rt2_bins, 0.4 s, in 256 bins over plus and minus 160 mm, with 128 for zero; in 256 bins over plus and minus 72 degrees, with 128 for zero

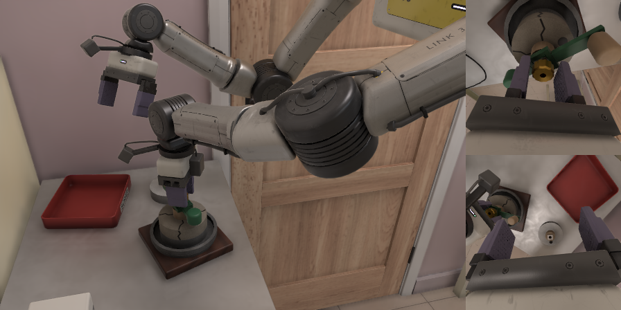R 565 -286 284, 37 29 -88, 61 -79 0, 94. L 483 -139 137, 0 0 -100, -50 -87 0, 36. Base. Camera 592 510 611, -28 -82 -51, -95 32 0

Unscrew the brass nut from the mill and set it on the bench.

0 128 128 128 128 128 128 0 128 128 128 128 128 82 191 128 128 128
